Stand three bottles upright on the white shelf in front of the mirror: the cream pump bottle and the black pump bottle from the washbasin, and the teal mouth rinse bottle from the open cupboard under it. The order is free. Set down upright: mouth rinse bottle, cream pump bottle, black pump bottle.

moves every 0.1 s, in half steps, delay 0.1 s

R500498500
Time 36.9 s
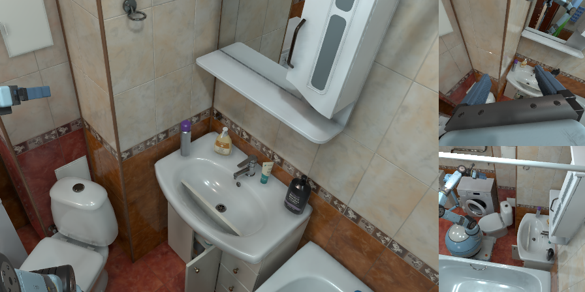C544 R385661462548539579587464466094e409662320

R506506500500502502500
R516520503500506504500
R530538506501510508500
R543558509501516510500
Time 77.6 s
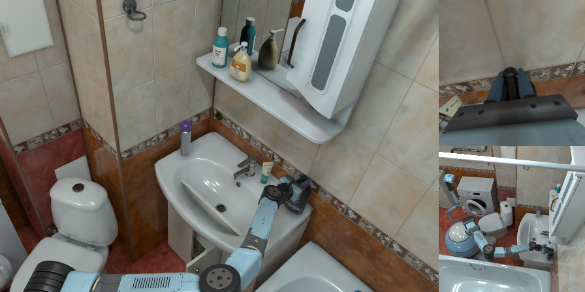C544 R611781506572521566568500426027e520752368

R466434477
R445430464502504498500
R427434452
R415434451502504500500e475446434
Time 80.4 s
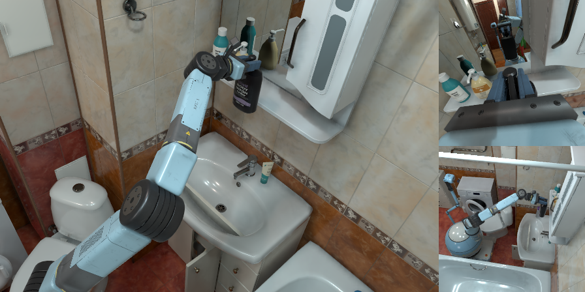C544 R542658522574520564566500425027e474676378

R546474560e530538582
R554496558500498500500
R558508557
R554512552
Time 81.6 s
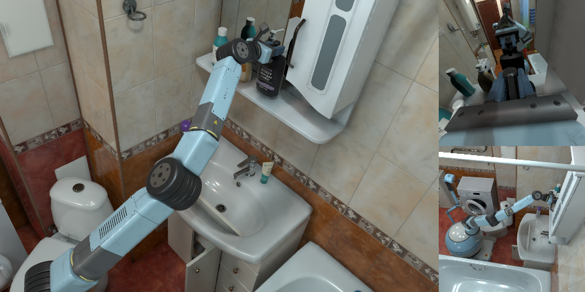C544 R564659546573520566567500426027e484693413

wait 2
R496496498
R496500498
R498504498
R498504498
R498504498
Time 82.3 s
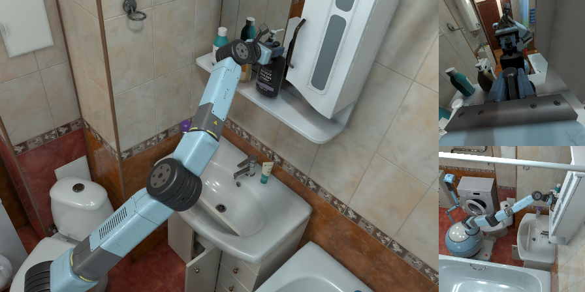C544 R564660546573520566567500426027e484693412

R498504496
R498504496
R498504498
R496504498
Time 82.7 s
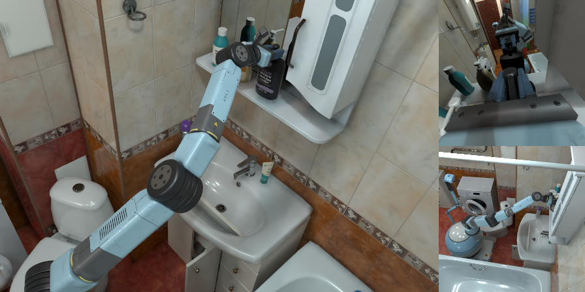C544 R564662546573520566567500426027e485693411

R498504498
R498494498
hold
hold
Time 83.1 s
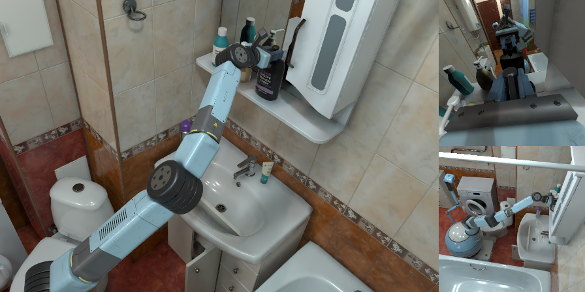C544 R564663546573520566567500426027e485693411

hold
hold
hold
R498496498500500500522
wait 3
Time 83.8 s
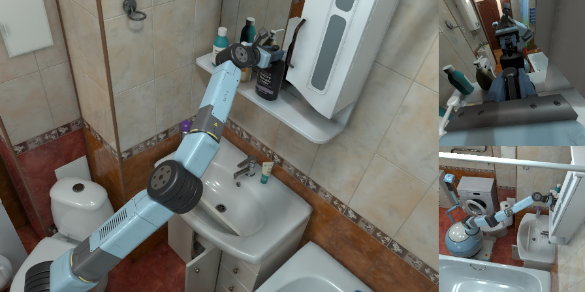C544 R564663546573520566567500426034e485693411

hold
hold
R496496498
R485496489
R472494476
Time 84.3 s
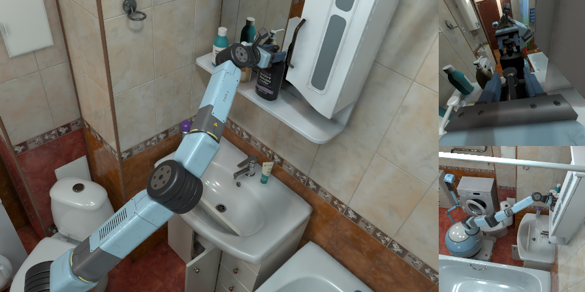C544 R563663546573520566567500426049e485693411

R453490456e489466435
R440490443500500500540e482456418
R425488432500500500540e469448405
R419490430500500500540e459444405
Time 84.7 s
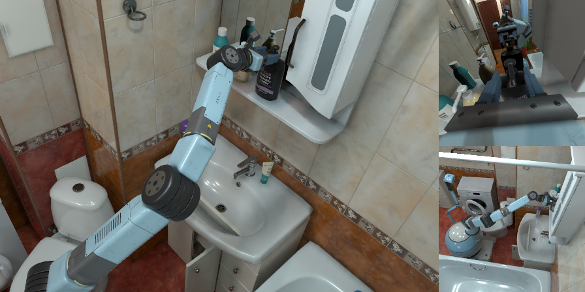C544 R555662538573520566567500426049e482686398

R423490432500500500538e456450412
R434492441e459460429
R453494458e470474450
R470494472
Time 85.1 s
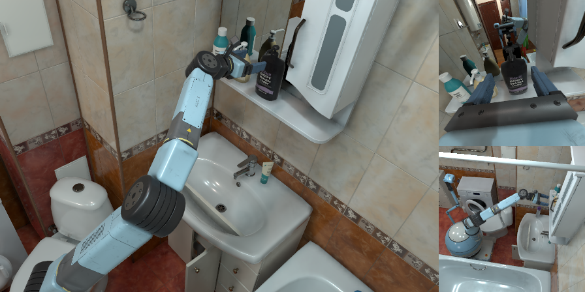C544 R540661524573519566567500426082e474676380

R485496487
R492496493
hold
hold
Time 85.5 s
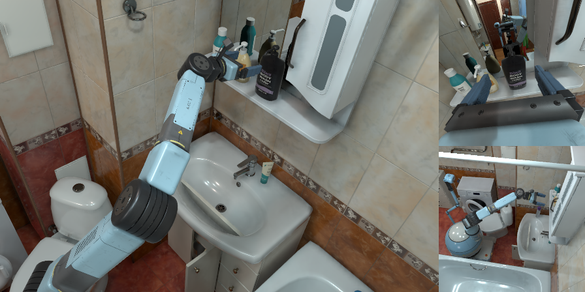C544 R536661521573520566567500426093e471673376

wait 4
R500496500
hold
hold
hold
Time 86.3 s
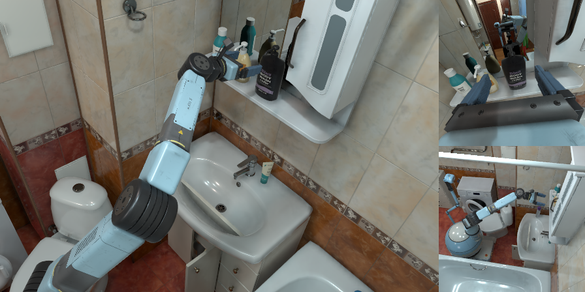C544 R536660521573520566567500426093e471673376

hold
hold
hold
hold
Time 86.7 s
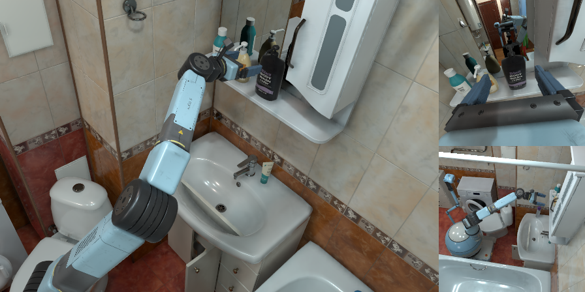C544 R536660521573520566567500426093e471673376

hold
hold
hold
hold
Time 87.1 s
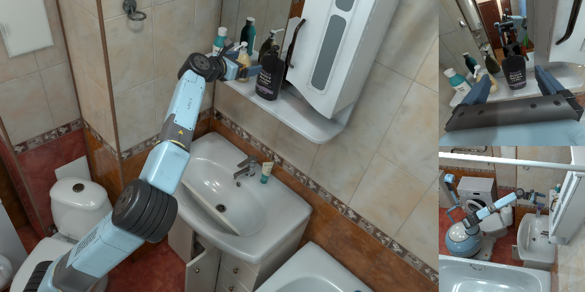C544 R536660521573520566567500426093e471673376

done
